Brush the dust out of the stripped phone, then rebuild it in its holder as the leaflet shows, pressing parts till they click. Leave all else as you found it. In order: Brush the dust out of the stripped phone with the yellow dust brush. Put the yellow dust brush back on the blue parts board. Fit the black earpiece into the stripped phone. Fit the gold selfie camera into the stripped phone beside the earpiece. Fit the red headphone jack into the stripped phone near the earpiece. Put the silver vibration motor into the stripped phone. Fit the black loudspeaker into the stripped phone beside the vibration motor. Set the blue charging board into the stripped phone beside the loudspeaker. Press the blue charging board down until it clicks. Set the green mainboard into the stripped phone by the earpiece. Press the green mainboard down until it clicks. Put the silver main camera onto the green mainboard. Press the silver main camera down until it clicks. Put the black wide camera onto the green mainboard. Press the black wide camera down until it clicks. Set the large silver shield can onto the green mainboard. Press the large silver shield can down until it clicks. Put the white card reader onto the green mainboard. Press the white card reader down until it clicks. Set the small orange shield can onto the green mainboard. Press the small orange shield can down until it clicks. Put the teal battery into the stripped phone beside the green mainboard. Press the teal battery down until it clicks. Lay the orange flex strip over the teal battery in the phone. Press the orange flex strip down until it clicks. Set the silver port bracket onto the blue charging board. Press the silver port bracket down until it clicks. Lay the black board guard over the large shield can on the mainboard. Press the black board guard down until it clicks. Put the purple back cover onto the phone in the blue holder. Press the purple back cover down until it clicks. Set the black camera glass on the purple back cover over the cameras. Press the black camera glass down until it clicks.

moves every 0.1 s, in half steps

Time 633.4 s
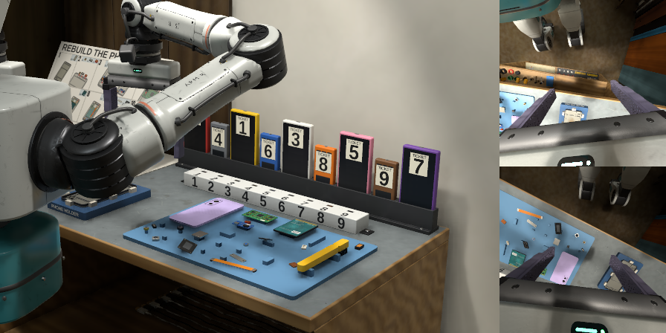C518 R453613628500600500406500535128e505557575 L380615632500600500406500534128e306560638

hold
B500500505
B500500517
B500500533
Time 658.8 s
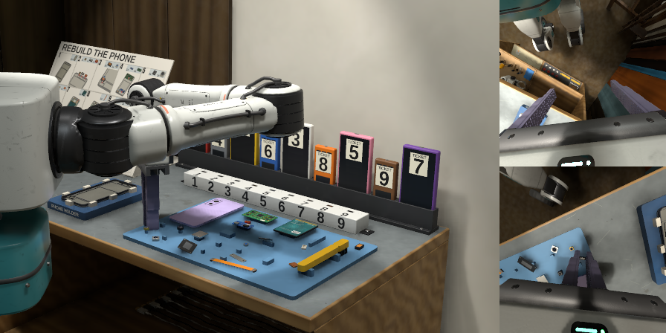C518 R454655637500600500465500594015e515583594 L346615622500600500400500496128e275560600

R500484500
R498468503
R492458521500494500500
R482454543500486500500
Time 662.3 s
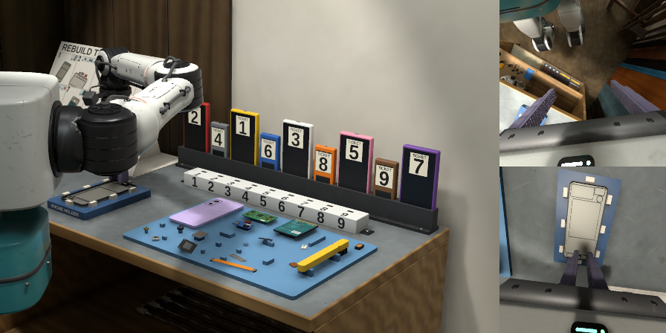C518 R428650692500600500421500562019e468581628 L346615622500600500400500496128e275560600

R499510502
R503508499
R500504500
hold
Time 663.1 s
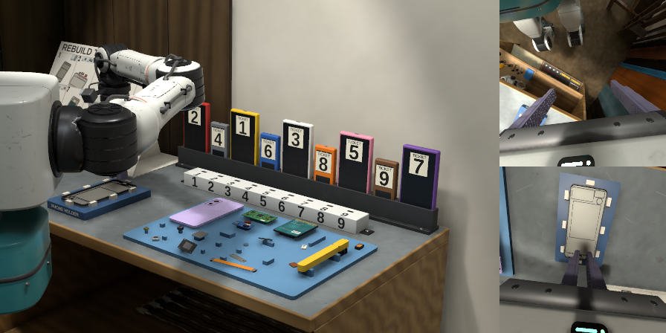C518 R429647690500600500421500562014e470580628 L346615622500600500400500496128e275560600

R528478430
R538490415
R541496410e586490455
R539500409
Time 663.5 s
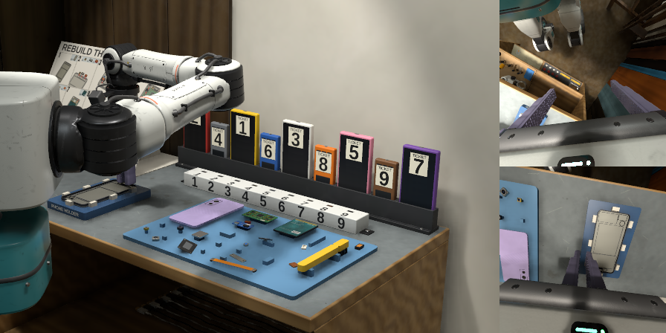C518 R437644671500600501421500562014e489578620 L346615622500600500400500496128e275560600

R538500408497498501500
R539500406
R540500407
R540502407
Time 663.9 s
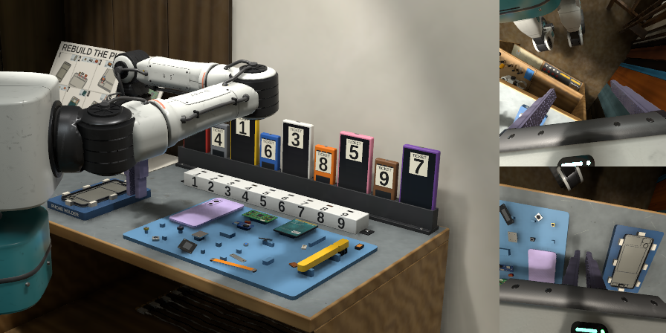C518 R444644653500600501421499561014e504578607 L346615622500600500400500496128e275560600

R538502410
R534500417
R529500428
R521504449
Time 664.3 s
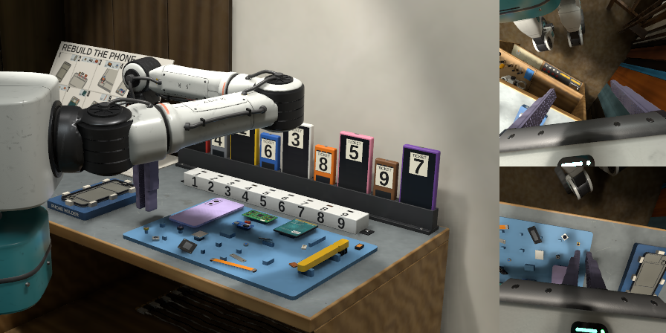C518 R452645634500600501421499561014e515580594 L346615622500600500400500496128e275560600

R513508473
R505508489
hold
hold
hold
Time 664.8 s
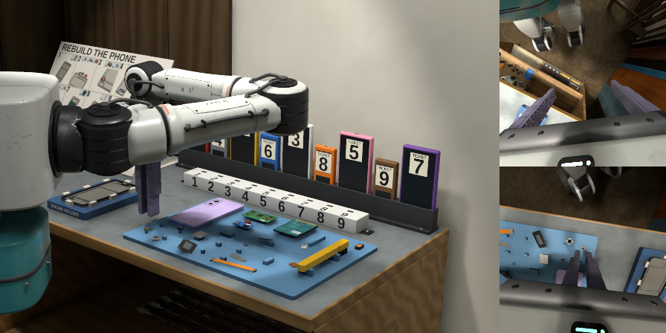C518 R453646632500600500421500561014e516581591 L346615622500600500400500496128e275560600

R491512487e500496500
R483524478500502500500
R486528484
R497526493
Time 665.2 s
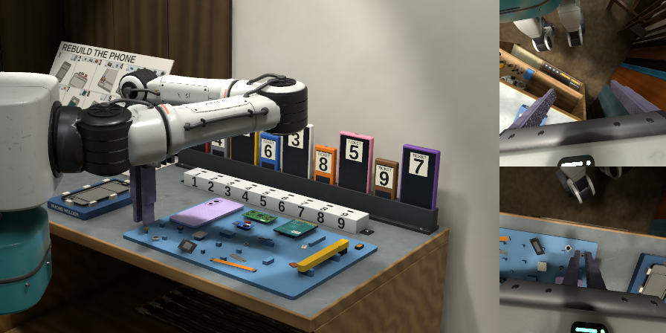C518 R451650628500600500421500561014e516581591 L346615622500600500400500496128e275560600

R500520500
R500514500
hold
R500502500
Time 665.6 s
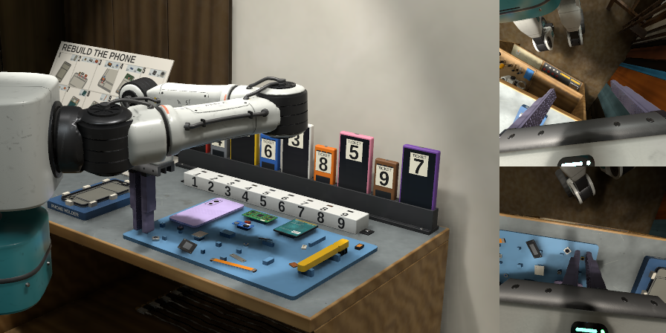C518 R451653628500600500421500561014e516582591 L346615622500600500400500496128e275560600

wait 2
R500500500500500500497
R500500500500500500496
hold
R500500500500500500497
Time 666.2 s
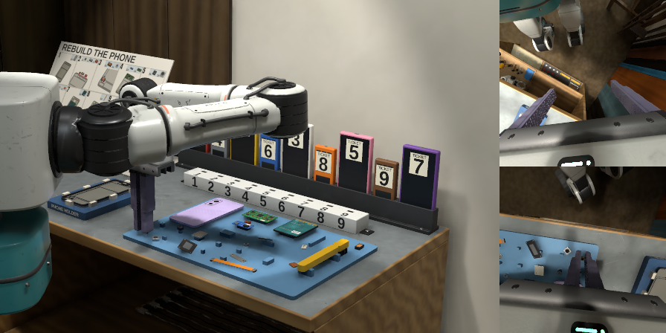C518 R451653628500600500421500562009e516582591 L346615622500600500400500496128e275560600

hold
hold
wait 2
R499482502
R497466508
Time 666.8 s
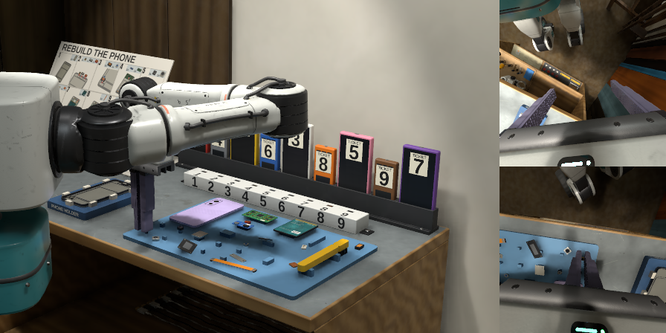C518 R451652628500600500421500562007e516582591 L346615622500600500400500496128e275560600

R488462533
R477466561
R468478587
R463490599e444486569
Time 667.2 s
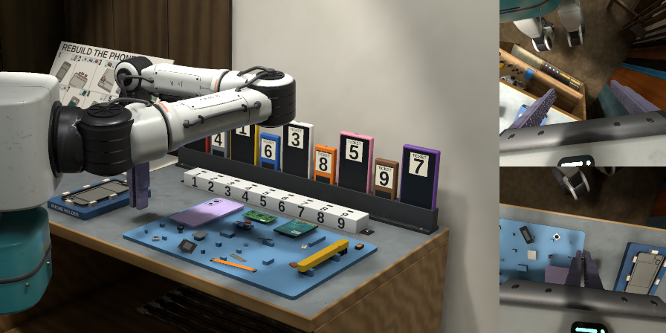C518 R447645641500600500421500562007e510579601 L346615622500600500400500496128e275560600

R462498604e438488567
R461500606e433494564
R461502606e428500561
R463502607e425498554
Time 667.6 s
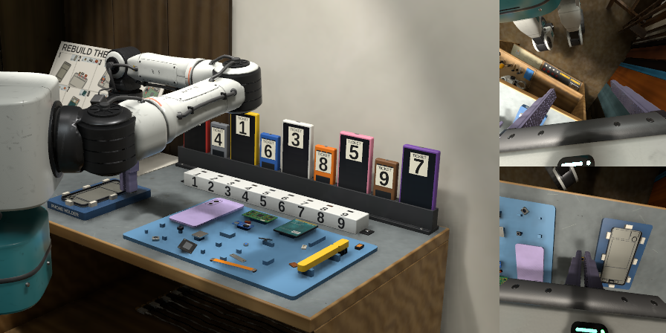C518 R438644664500600499421501562007e495577616 L346615622500600500400500496128e275560600

R463502607
R463502602
R468506591
R473510575
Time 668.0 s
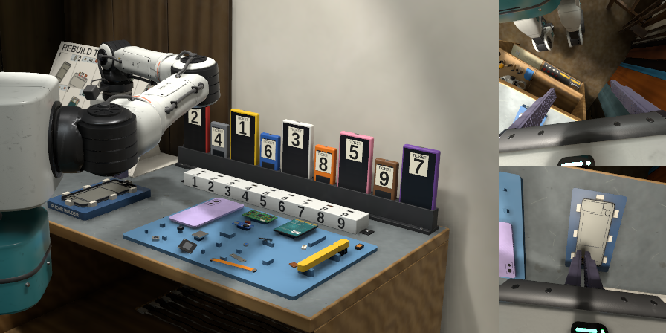C518 R430645686500600498421501562007e475578626 L346615622500600500400500496128e275560600

R484516547
R495520523
hold
R501504503
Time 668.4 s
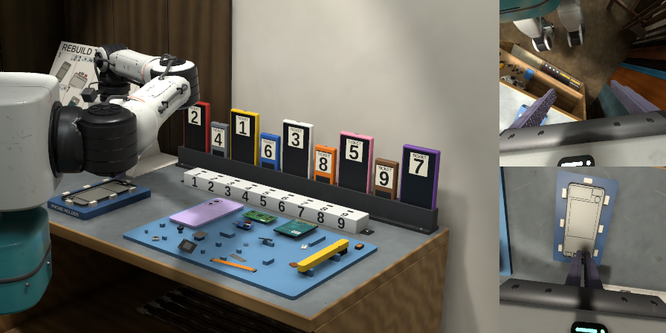C518 R428648692500600499421500561007e467580629 L346615622500600500400500496128e275560600

hold
hold
R500508500
R500514500
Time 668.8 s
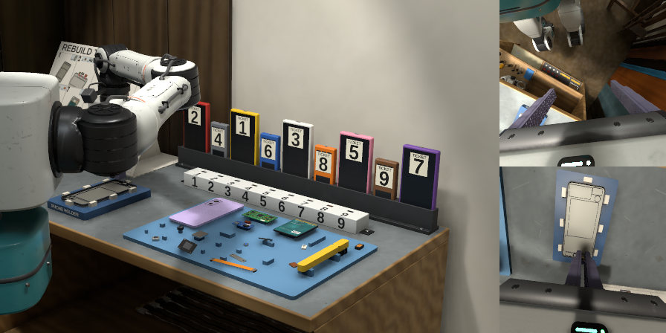C518 R428649692500600500421500562007e468580629 L346615622500600500400500496128e275560600

R500516500
R500512500
hold
hold
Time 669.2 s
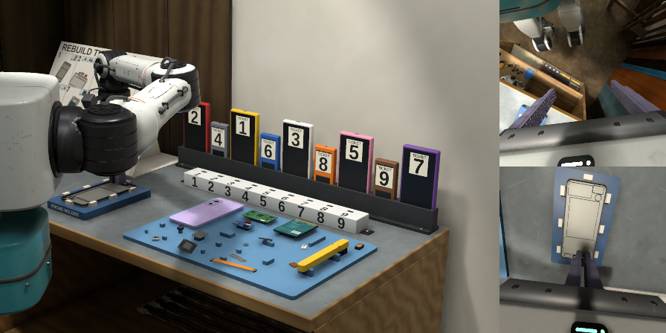C518 R428651692500600500421500562007e468582629 L346615622500600500400500496128e275560600

hold
R500500500500500500504
hold
R500496500
R500490500
R504488498
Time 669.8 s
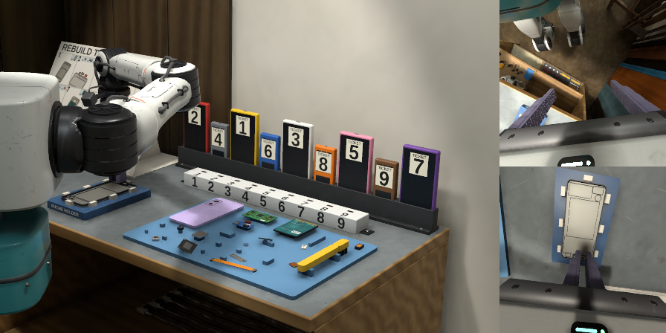C518 R428650692500600500421500562011e468581629 L346615622500600500400500496128e275560600

R511496490
R514504490
R508508495
R501510498
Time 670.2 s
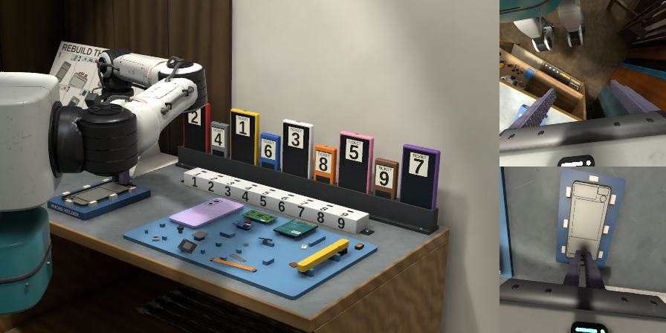C518 R430650691500600500421500561011e471581628 L346615622500600500400500496128e275560600

R500508500
R502506501
hold
hold
R505482496500500500508
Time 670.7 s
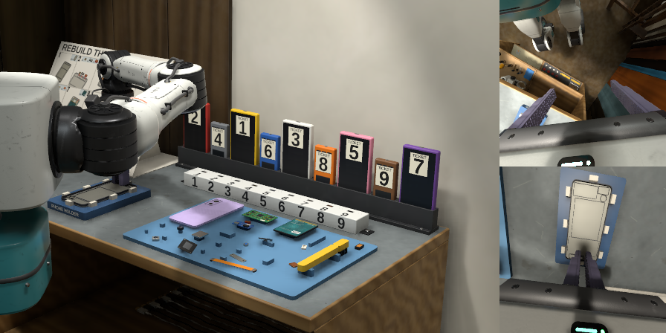C518 R430651691500600500421500561011e471582628 L346615622500600500400500496128e275560600

R515464491
R543466473
R573480456500498500500
R590490448
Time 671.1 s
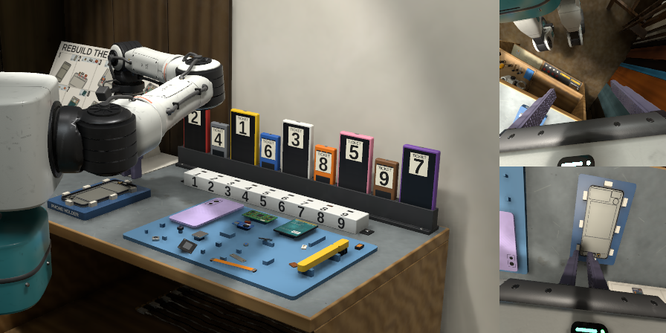C518 R439645685500600501421500561019e482578623 L346615622500600500400500496128e275560600

R593496443
R593500443497498501500
R593500443
R596500443498498499500
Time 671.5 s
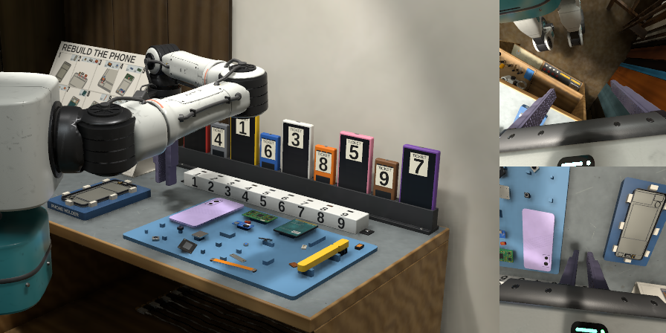C518 R460644673500600500420499560019e502579610 L346615622500600500400500496128e275560600

R596500443
R593500443
R593500443497498501500e552500422
R593502443
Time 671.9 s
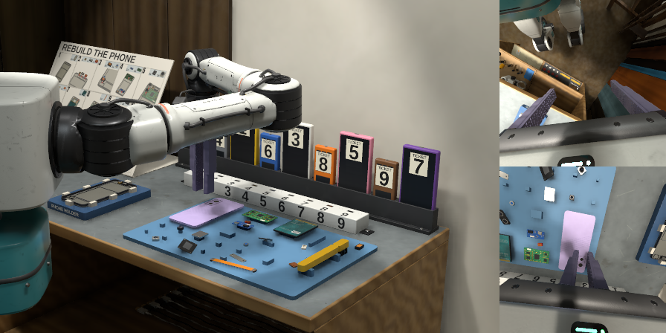C518 R481644660500600500419500559019e515580593 L346615622500600500400500496128e275560600

R592500445498498499500
R584500450
R570500457
R550504470
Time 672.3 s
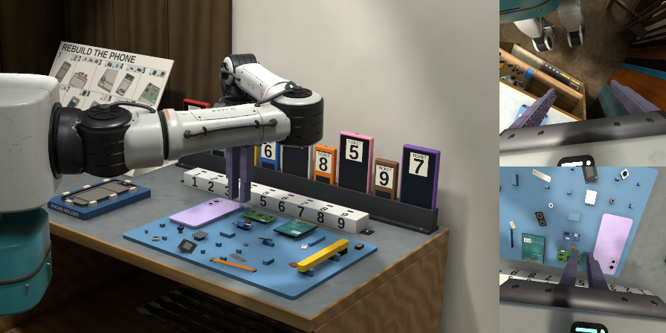C518 R499644649500600500419500558019e522582577 L346615622500600500400500496128e275560600

R530510483
R512508493
R504502498
hold
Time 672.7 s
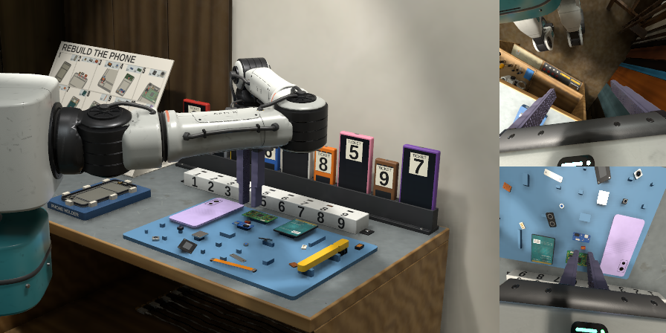C518 R503646646500600500419500558019e523583574 L346615622500600500400500496128e275560600

hold
R494522491500502500500
R488540485500504500500
R493540488
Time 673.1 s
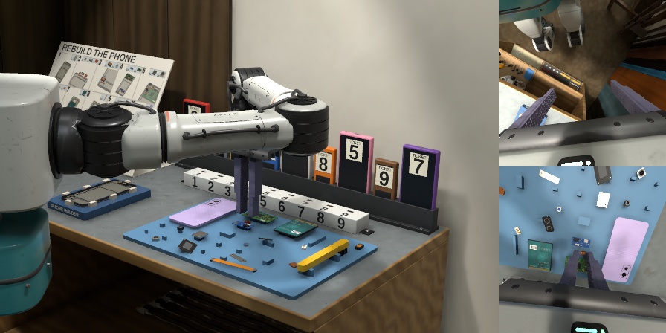C518 R502650645500600500420500560019e524584573 L346615622500600500400500496128e275560600

R498528496
R500520500
R500514500
R500508500
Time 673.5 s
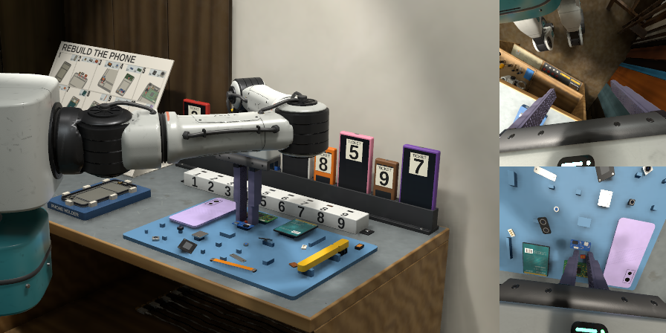C518 R502655644500600500420500560019e524585573 L346615622500600500400500496128e275560600

hold
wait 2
R500500500500502500497
R500500500500502500496
hold
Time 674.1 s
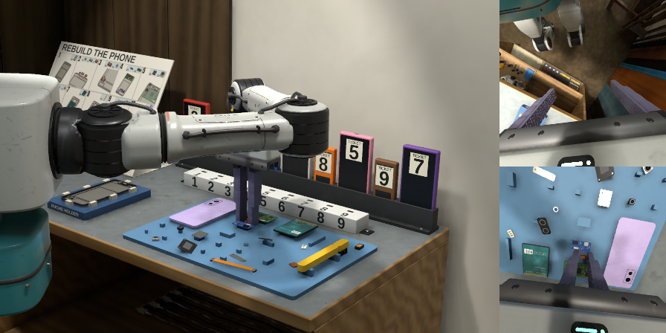C518 R502655644500600500420500560019e524585573 L346615622500600500400500496128e275560600

hold
R500500500500498500497
hold
R500500500500500500497
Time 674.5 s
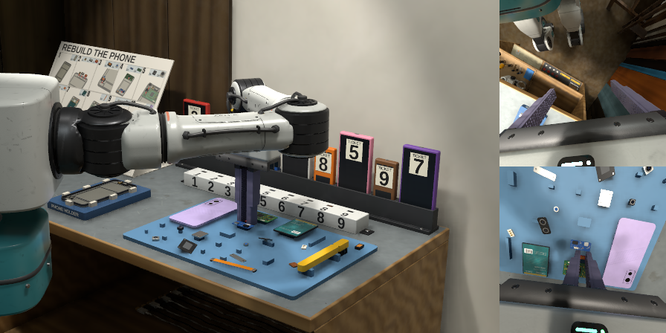C518 R502655644500600500420500560012e524585573 L346615622500600500400500496128e275560600

hold
hold
R500500500500500500496
R500500500500500500508
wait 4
R500484500
R500468496
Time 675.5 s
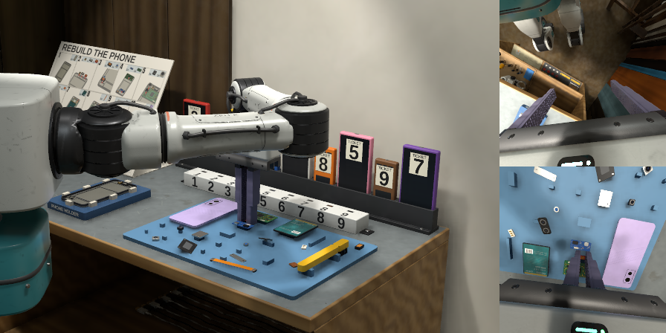C518 R502654644500600500420500560011e524585573 L346615622500600500400500496128e275560600

R503456476
R509454453
R511466427
R515482410
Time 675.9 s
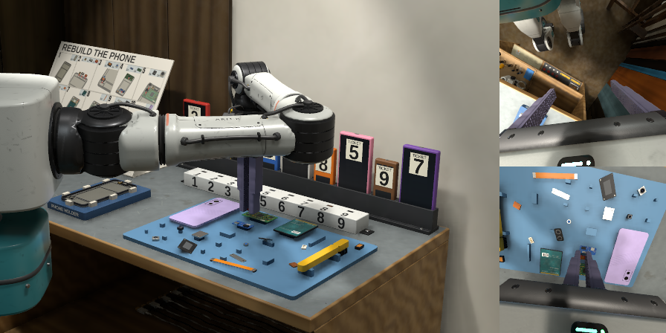C518 R503645634500600501420500560012e526585563 L346615622500600500400500496128e275560600

R516498401
R515510403
R513524416
R512534437e488514433
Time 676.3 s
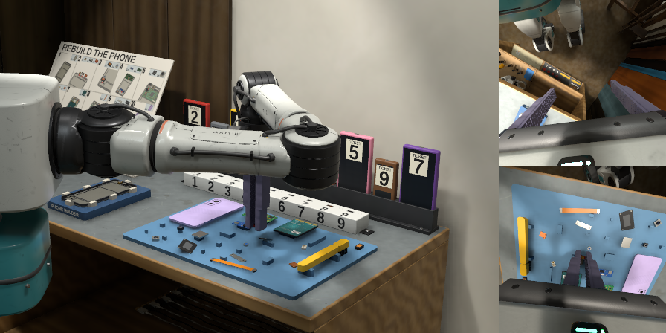C518 R507647614500600501420500560012e525588541 L346615622500600500400500496128e275560600

R506538464e491514461
R501534487
R501526498
R500516500
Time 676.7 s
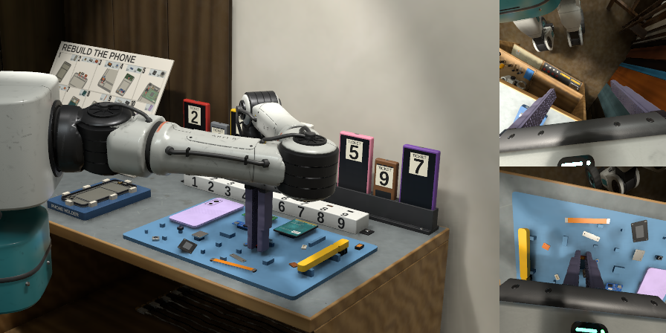C518 R507654609500600500420500560012e524590536 L346615622500600500400500496128e275560600

R500508500
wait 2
R500500500500500500510
R500500500500500500506
hold
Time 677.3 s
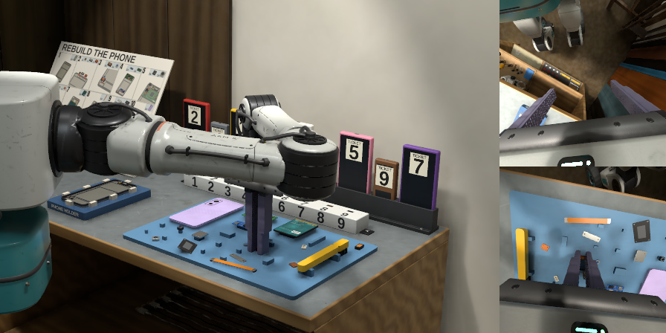C518 R507655609500600500420500560012e524590536 L346615622500600500400500496128e275560600

hold
hold
hold
R500496500
R500480500
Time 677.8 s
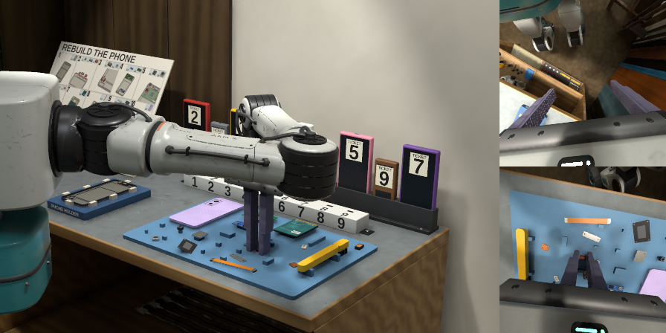C518 R507655609500600500420500560018e524590536 L346615622500600500400500496128e275560600

R500466500
R500476500
hold
hold
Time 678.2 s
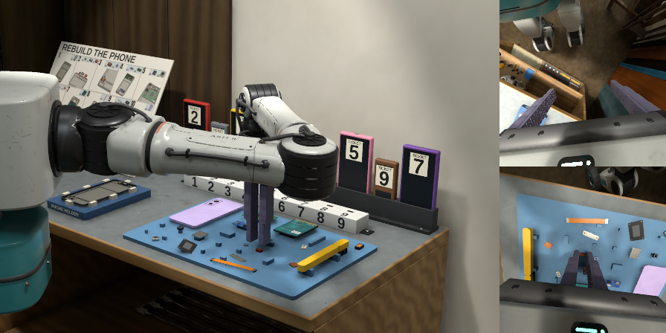C518 R507650609500600500420500560018e524590536 L346615622500600500400500496128e275560600

R500484500500506500496
R500470500500516500500
R502478501500536500500
R504492500500556500500
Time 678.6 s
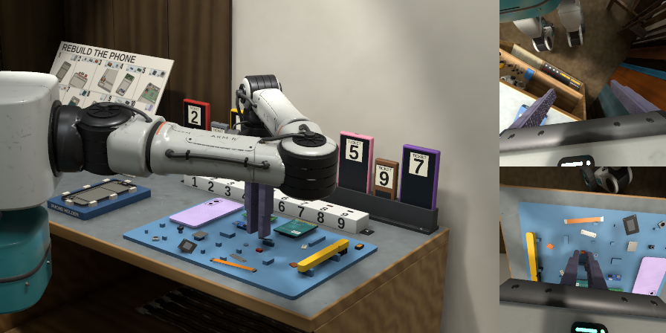C518 R507646609500600500426500567018e524589536 L346615622500600500400500496128e275560600

R506498499500566500500e499506497
R504498498500570500500
R504498498500572500500
R504500498499572502500
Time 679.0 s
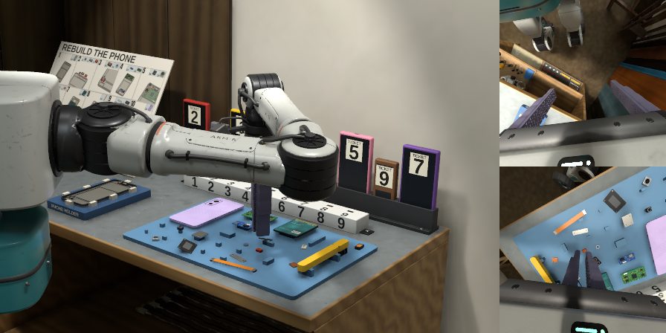C518 R508646609500600500475500597014e524590536 L346615622500600500400500496128e275560600

R504500500502570501500
R504500500500570500500e500502496
R503500499500564500500
R503500499500556500500
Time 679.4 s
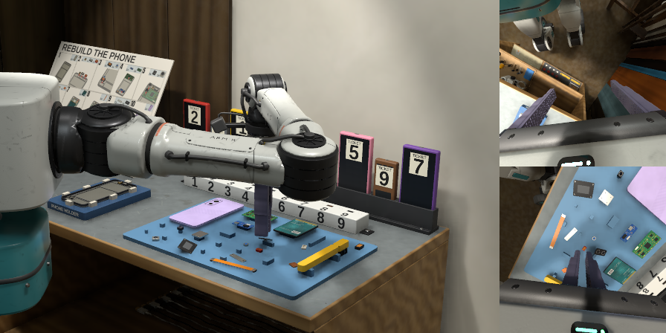C518 R509646608500600500527500596014e524589536 L346615622500600500400500496128e275560600

R501500498500542500500
R501500498500526500500
R500500500500512500500
hold
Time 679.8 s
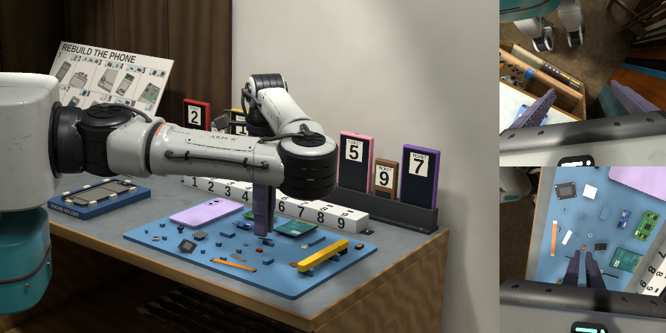C518 R510646608500600500548500588014e524589535 L346615622500600500400500496128e275560600

hold
R500500500500500500500
R499504502500502500500
R494520506500514500500e501506503
R487536509500526500500
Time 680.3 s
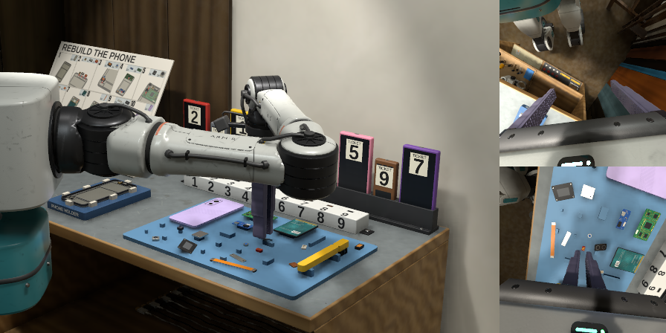C518 R509648609500600500552500585014e524589536 L346615622500600500400500496128e275560600

R491536506500520500500
R497528501
R500520500
R500514500
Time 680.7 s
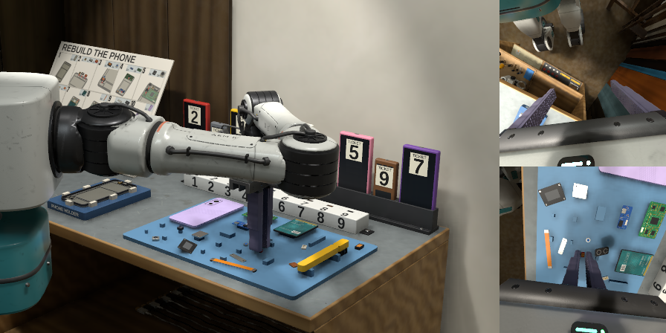C518 R508654609500600499560500580014e524589537 L346615622500600500400500496128e275560600

hold
R500502500
hold
hold
R500500500500500500497
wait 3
R500500500500500500496
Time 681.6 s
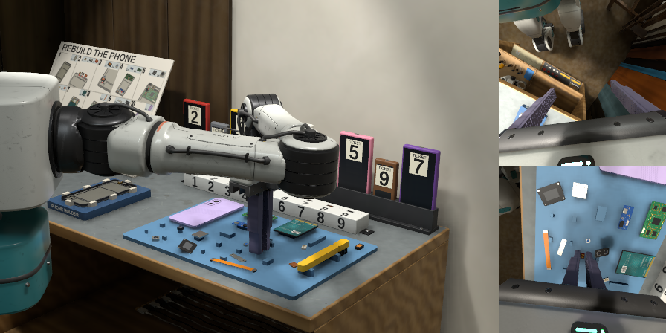C518 R508655610500600500560500580014e524589536 L346615622500600500400500496128e275560600

hold
R500500500500500500497
hold
hold
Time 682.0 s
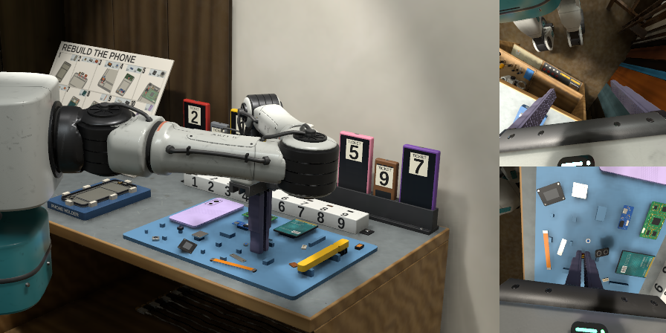C518 R508655610500600500560500580007e524589536 L346615622500600500400500496128e275560600

hold
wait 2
R500484500
R498466503
R483456520
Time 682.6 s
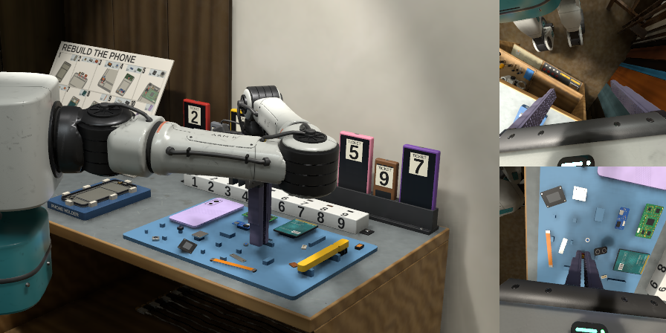C518 R507650610500600500560500580007e524589537 L346615622500600500400500496128e275560600

R464456538
R447470557
R437486569500502500500
R431496575
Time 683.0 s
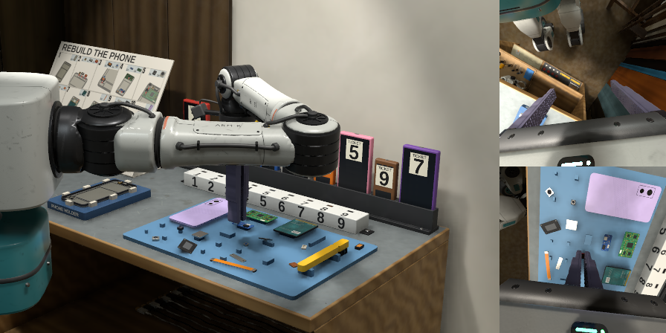C518 R495645624500600500560500580007e526586553 L346615622500600500400500496128e275560600

R430498576
R430498576
R431500575e475478595
R431500575e469478594
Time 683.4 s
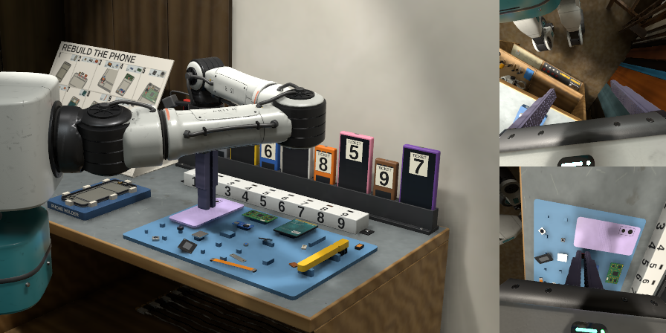C518 R480645641500600499560501580007e523582576 L346615622500600500400500496128e275560600

R430498576e462486592
R431500575e455488590
R431502575e449488584
R433500576e445494579
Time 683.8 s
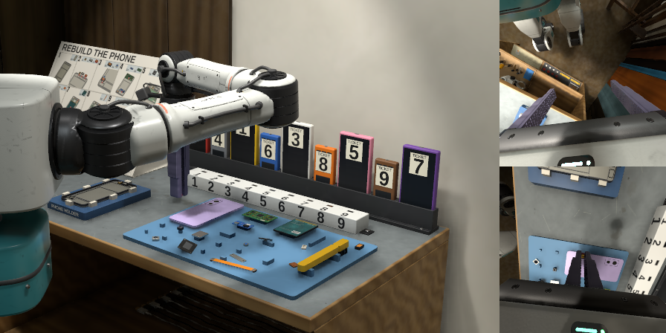C518 R464645657500600499560501580007e512579597 L346616622500600500400500496128e275560600

R433498576502502501500
R431500575
R430502576
R432500577
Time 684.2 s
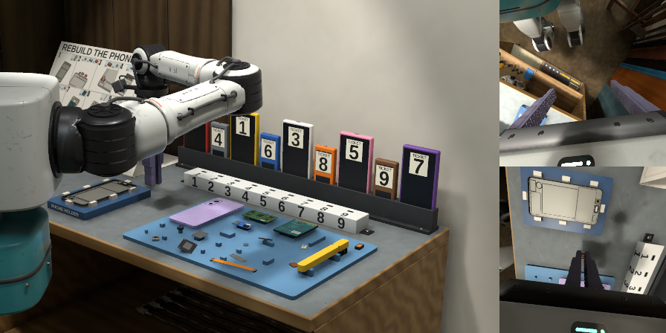C518 R449645674500600499561501579007e497578614 L346615622500600500400500496128e275560600

R434502574
R442506565
R452508553
R472514532
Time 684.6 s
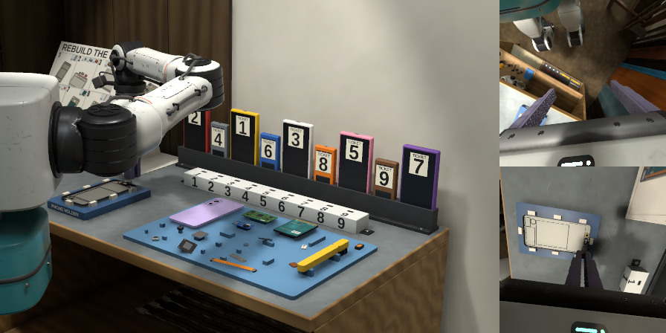C518 R436646687500600499561501579007e479579625 L346615622500600500400500496128e275560600

R490518515
hold
R501502503503500499500
hold
